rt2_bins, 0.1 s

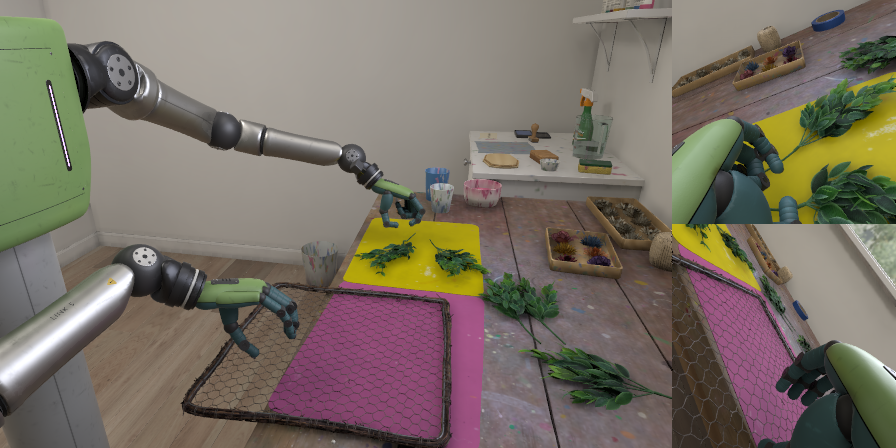R 431 81 860, 45 3 -89, 68 63 37, 47, tips 15 14 124, 21 76 126, 4 77 125, -12 77 122, -28 79 109. L 541 604 848, 23 -23 -95, -96 -24 -18, 13, tips 17 -27 106, 17 -66 108, 6 -44 72, -10 -41 62, -21 -39 57. Camera 731 -453 1293, -31 87 -37, 95 32 -2

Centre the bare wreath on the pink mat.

0 119 127 128 135 123 118 151 127 124 129 128 133 129 128 131 129 128 128 128 128 128 128 124 125 137 139 127 130 221 128 128 128 128 128 127 128 128 129 128 128 128 128 128 128
